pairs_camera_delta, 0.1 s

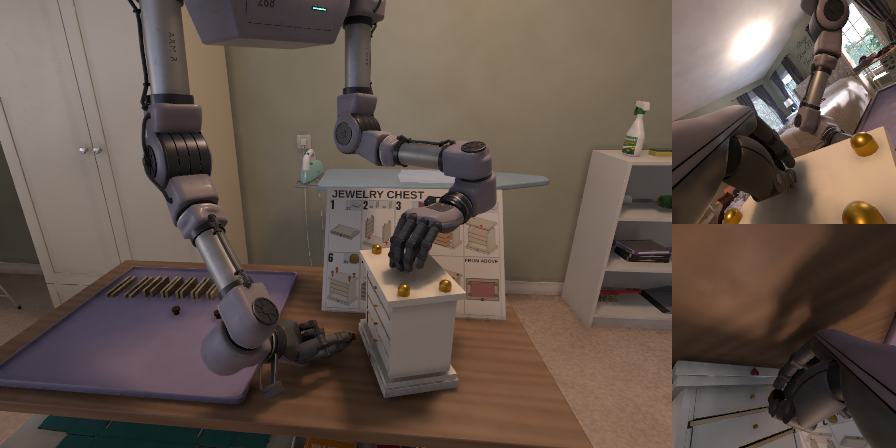R 13 217 712, 94 -19 28, -14 54 83, 10, tips 16 32 124, 22 59 125, 5 56 125, -12 42 56, -28 39 51. L 115 69 671, -43 90 -6, 64 36 68, 0, tips 16 -40 123, 21 -56 125, 5 -56 125, -12 -56 122, -30 -58 110. Base. Camera 1329, -2 -94 -35

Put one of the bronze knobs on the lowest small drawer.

R: position x=+2 y=+6 z=+3 rotation rx=+6.7 ry=+3.7 rz=+5.5 grip=-10 thumb thumb_x=+0 thumb_y=+7 thumb_z=-2 index index_x=+0 index_y=-3 index_z=-1 middle middle_x=+0 middle_y=-5 middle_z=-2 ring ring_x=+0 ring_y=+0 ring_z=+0 little little_x=+0 little_y=+0 little_z=+0 | L: position x=+0 y=+7 z=+5 rotation rx=+0.4 ry=+0.0 rz=-0.5 grip=+35 thumb thumb_x=-7 thumb_y=+35 thumb_z=+3 index index_x=+0 index_y=+0 index_z=+0 middle middle_x=+0 middle_y=+0 middle_z=+0 ring ring_x=+0 ring_y=+0 ring_z=+0 little little_x=+0 little_y=+0 little_z=+0 | base forward=+0 left=+0 turn_left=+0.0
